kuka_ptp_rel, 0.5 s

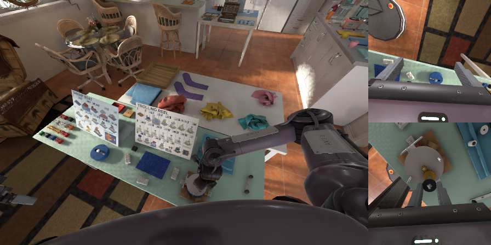R joints 66 40 -111 120 -66 -34 -44, 265 -126 165, 1 0 -100, 51 -86 0, 28. L joints 56 112 -68 112 -75 7 74, 278 534 356, 0 0 -100, 34 94 0, 110. Torso joints 928. Base. Camera 128 -9 852, 60 -9 -79, -15 -99 0

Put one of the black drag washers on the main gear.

R: PTP_REL {A1 -0.49, A2 -0.07, A3 -0.28, A4 -0.64, A5 0.79, A6 -0.35, A7 -0.77}
R: GRIP(25.0)
